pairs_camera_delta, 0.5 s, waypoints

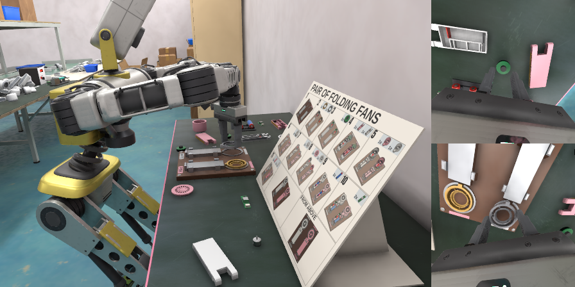R 49 -7 1066, 5 94 33, -60 -24 77, 56. L 42 -65 1267, 5 94 33, -100 7 -5, 34. Base. Camera 1155, -5 -94 -33

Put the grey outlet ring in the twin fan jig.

R: position x=+4 y=+9 z=+12 rotation rx=+0.6 ry=+3.4 rz=+0.9 grip=-6 | L: position x=+0 y=+5 z=+1 rotation rx=+0.1 ry=+0.1 rz=+0.1 | base forward=+0 left=+0 turn_left=+0.0
